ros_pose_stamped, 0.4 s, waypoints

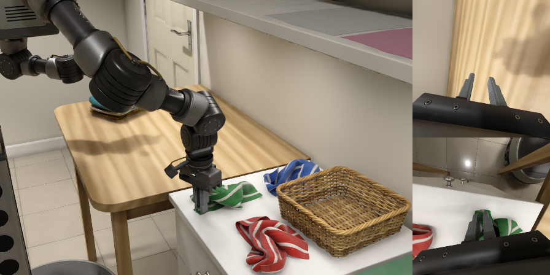R 388 -477 14, 0 0 -100, -37 93 0, 9. L 409 115 119, 68 -20 -70, -70 7 -71, 30. Camera -36 -1467 691, 37 83 -40, 91 -42 -2
right_pose: {position: {x: 0.3881, y: -0.4766, z: 0.0141}, orientation: {x: -0.186, y: 0.982, z: 0.001, w: 0.002}}
right_gripper: {position: 0.0095}
left_pose: {position: {x: 0.4093, y: 0.1149, z: 0.1188}, orientation: {x: -0.601, y: 0.699, z: -0.325, w: 0.211}}
left_gripper: {position: 0.0304}

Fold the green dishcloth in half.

right_pose: {position: {x: 0.3885, y: -0.4772, z: 0.0205}, orientation: {x: -0.188, y: 0.982, z: -0.001, w: -0.002}}
right_gripper: {position: 0.0052}
left_pose: {position: {x: 0.4098, y: 0.1143, z: 0.1186}, orientation: {x: -0.601, y: 0.700, z: -0.324, w: 0.211}}
